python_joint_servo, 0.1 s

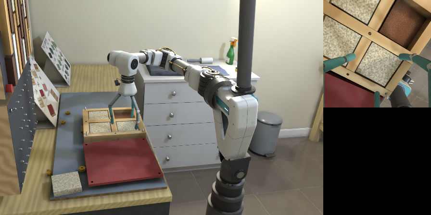R joints 100 78 -80 119 -85 100 42, 416 -318 82, 0 0 -100, -100 0 0, 120, tips 0 -65 200, 56 33 199, -59 34 200. Torso joints 240. Base. Camera 615 977 784, -24 -87 -43, -97 24 7
arm.servo_j([1.739, 1.354, -1.402, 2.076, -1.477, 1.740, 0.731])
arm.gripper.move(0.120)
arm.move_thumb(0.000, -0.065, 0.200)
arm.move_index(0.056, 0.033, 0.199)
arm.move_middle(-0.059, 0.034, 0.200)
torso.move(0.240)
base.move(0.000, 0.000, 0.000)

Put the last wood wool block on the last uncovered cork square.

arm.servo_j([1.802, 1.191, -1.436, 1.999, -1.452, 1.758, 0.800])
arm.move_index(0.057, 0.033, 0.199)
arm.move_middle(-0.058, 0.033, 0.200)
